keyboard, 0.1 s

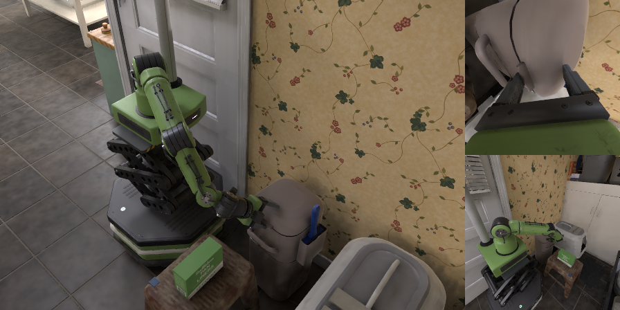R 125 1109 909, 67 66 33, 50 -74 46, 78. Camera 1609, 0 67 74, 100 0 0

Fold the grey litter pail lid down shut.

> f1 x1
